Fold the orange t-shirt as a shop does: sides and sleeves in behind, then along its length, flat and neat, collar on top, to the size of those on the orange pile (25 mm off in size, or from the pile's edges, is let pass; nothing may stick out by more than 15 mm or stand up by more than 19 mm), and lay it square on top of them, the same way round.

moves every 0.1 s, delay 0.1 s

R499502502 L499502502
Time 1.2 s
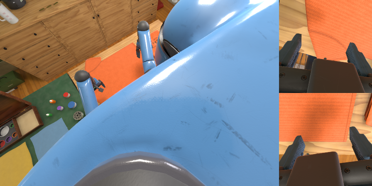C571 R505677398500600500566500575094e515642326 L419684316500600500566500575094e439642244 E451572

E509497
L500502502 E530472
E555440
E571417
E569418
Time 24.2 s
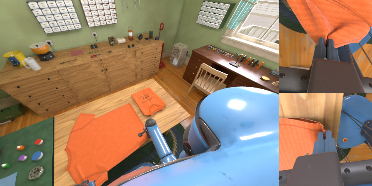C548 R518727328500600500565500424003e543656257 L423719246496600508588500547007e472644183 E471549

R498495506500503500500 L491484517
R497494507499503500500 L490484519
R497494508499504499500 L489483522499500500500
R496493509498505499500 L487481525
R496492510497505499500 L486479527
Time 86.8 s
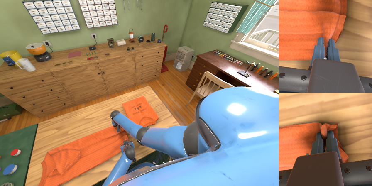C548 R451733352498600505591500540009e504646303 L469731314478584550591500540009e443658222 E471549

R496506501500500500495 L497504500499500501495
R496506501 L496504500
hold
hold
hold
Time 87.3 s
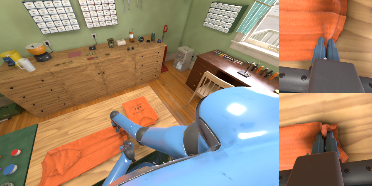C548 R450733351498600505592500540007e504645303 L468731314478584550591500541008e443658222 E471549

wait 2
R496504501 L497502499
R493502500 L494501498
R492500499 L492499498
R491498499500500501500 L492497498
R491497499 L492496498500499501500
R490496499500499501500 L492496498
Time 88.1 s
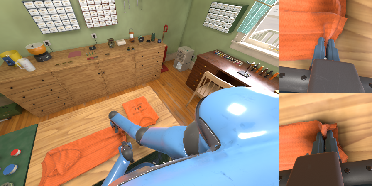C548 R447731350497600505592501540007e503646301 L466730312478584550591500541008e442658219 E471549

R489495499 L492495497500500501500
R488495498499500501500 L490494497500500501500
R487494497 L488493497500500501500
R486493497500500501500 L488492496500500501500
R485492497 L488491496500500502500
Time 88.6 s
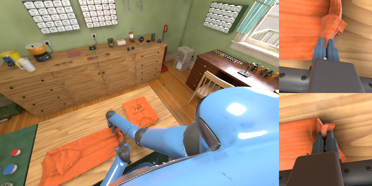C548 R442727347495600505591502541007e502645301 L460725310476583550591502541007e440658214 E471549

R485491496500500502500 L486491495
R485490495 L485489495500499502500
R484489495499500502500 L485488495499499502500
R482488496499499503500 L485486495499500502500
R482487495499499503500 L484486494499500503500
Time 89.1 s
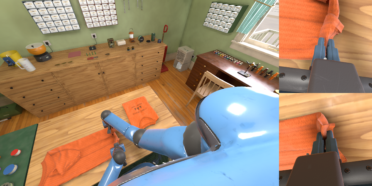C548 R434719344492600505591505540007e500645299 L453718307473583549591504542007e438657208 E471549

R481486494500500503500 L482485494500499503500
R481485494500500503500 L482484493500499503500
R481484494499500503500 L482483494499499503500
R479483494499500504500 L481483493499499503500
R479483494499500504500 L480483493499499503500
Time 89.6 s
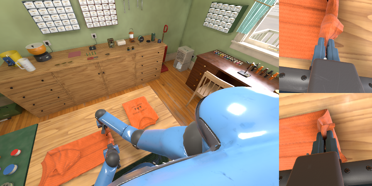C548 R425709340487599504591511541007e497644298 L443709302469582548590509543007e437656201 E471549

R479483494500500503500 L480482493
R478482493500499504500 L480480493500499503500
R478480493499499504500 L479479492500499503500
R478478493499500504500 L479478492500499503500
R477477493500500504500 L479476492500499503500
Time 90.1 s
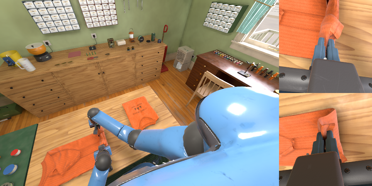C548 R413698335480598504590517541007e493642297 L432697297465580548589513544007e439654194 E471549

R477477492500500504500 L479476492500499503500
R477478493500500504500 L478478492500499503500
R477480493500500504500 L478480492500500503500
R478482493500500504500 L479482492500499503500
R479486493499500503500 L480486492500499503500
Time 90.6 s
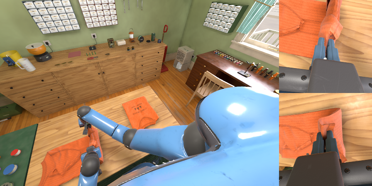C548 R401684330472596504588524541007e487638297 L420683292460578548588517545007e444652189 E471549

R478490493499499503500 L480490492499499503500
R479494494500499504500 L480494493
R480498494500500504500 L481497494500500502500
R481502494500500503500 L482501494500500502500
R481504495501500504500 L483503494
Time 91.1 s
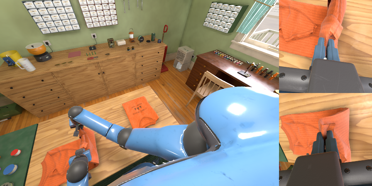C548 R390678325467594504586529541007e481634296 L409677287457577547587520546007e451651187 E471549

R482505495501500504500 L484505494500499501500
R483507495500500503500 L485507494
R483509496500500503500 L485509494
R484510496500500503500 L486510495
R485511496500500503500 L487510496
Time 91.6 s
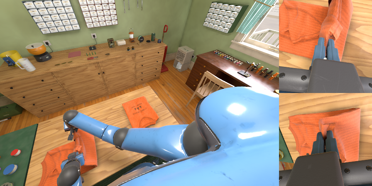C548 R381680322461592505585533541007e477630295 L400679283456576547586521546007e459651189 E471549

R486511496501500503500 L488510496499500501500
R487511497 L489511496
R487511498500500502500 L490510496
R487511498500499503500 L491510497
R488512498 L492510498
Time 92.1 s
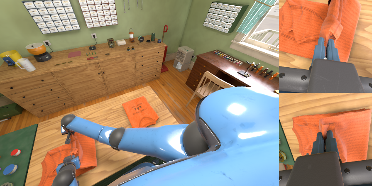C548 R375685319458590506583536541007e473627294 L393684280455576547586522546007e463651192 E471549

R490512499500500502500 L493510498
R491510500 L494509498
R493507501 L497505500
hold
L500502501
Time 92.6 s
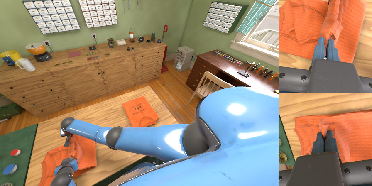C548 R371689317455589506582539542007e470624293 L390688278455576547586522546007e466651194 E471549

hold
R497503502
hold
R496503502
hold
R497503503 L501502502
R498503503 L502502503 B500501500
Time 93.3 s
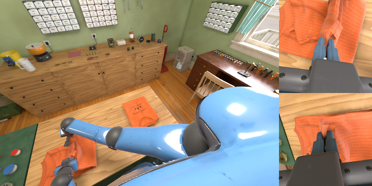C548 R371689317455589506582539542007e470624293 L390688278455576547586522546007e466651194 E471549

R500503504 L503502503 B501502501
R501503504 L504501504 B501503502
R502503505 L505501505 B501504502
R504503505500501500500 L506502505 B502506502
R506503506 L508502505500501500500 B502507503
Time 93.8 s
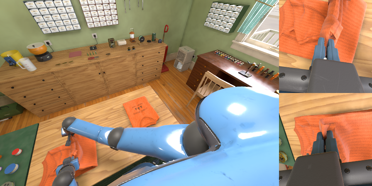C548 R373689318455589506582539542007e472626293 L391688279455576547586522546007e464651192 E471549

R507503507 L509502505 B502508504
R509503507 L510502506 B503508504
R511503507500501500500 L511501507500501501500 B503509504
R512503508 L512501507 B503510505
R513502509499501500500 L514502508500501500500 B504511505
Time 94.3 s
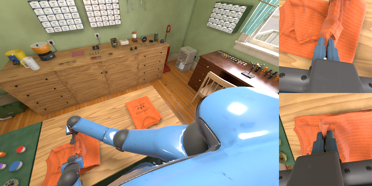C548 R379689321455589507583538540007e479632293 L397688282455576547586523545007e462650189 E471549

R513502509499501500500 L514502508 B505512505
R514503509500501500500 L515502508500502500500 B505513506
R516503510 L515502508 B505513506
R518503509500501500500 L516502508499501500500 B505514506
R519502509500502500500 L518501508499502500500 B504515507
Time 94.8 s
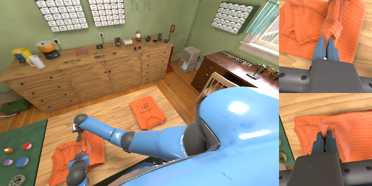C548 R389689324456589507584538539007e487639292 L405688285456576549587522543007e456650184 E471549

R519501509 L519501508500502500500 B503515507
R519501509500501501500 L519501508 B503515507
R520502509500501501500 L519501508500501500500 B504515507
R521502510500502500500 L519501509500502500500 B504516507
R521502511 L519502510500502500500 B504516507
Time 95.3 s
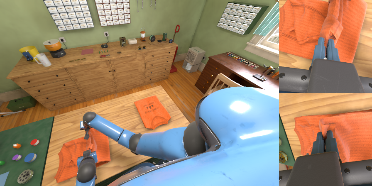C548 R400689328455589509585539536007e497645291 L416688288458576549588523541007e447650183 E471549

R520502511500501500500 L519502510500502500500 B504516507
R520502510500502500500 L519502509 B504516507
R521502509 L520501508499501500500 B504516508
R521502509500501500500 L519501508499502500500 B504516508
R521502509499501500500 L519501509500502500500 B505516507
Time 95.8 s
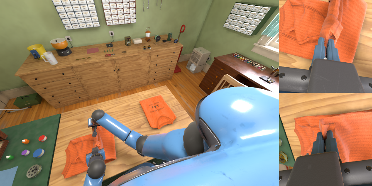C548 R412689332456589510586539534007e506649289 L427688292459576550589523539007e440652186 E471549

R520502509499502500500 L519501508 B505515506
R519503509 L518502508500501500500 B504514507
R520502509500501500500 L517502508499502500500 B504514507
R519501508 L518501507 B504514506
R518502507500501500500 L517501507500501500500 B504513506
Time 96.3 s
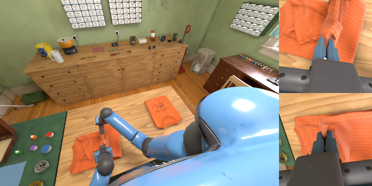C548 R424689336456589511587539531007e514652287 L437688295461576552591523536007e436653191 E471549

R517502507500502500500 L515502507500501500500 B503513506
R516502507 L514502506500501500500 B503512505
R514502506 L514501506500502500500 B503511505
R514501506500501500500 L513501505 B503510505
R513502506 L512501505 B503509504
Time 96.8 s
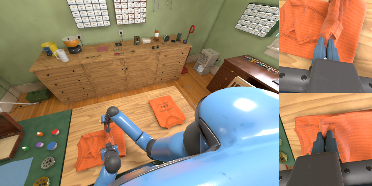C548 R433689339456589512587539530007e519654285 L446688298462576553591522534007e435655197 E471549

R511502505 L511501505 B502508503
R510502505 L509502505499501500500 B502507503
R509502504500501500500 L508502504 B502506503
R507502503 L507501503 B502505503
R506502503 L505501503 B501504502
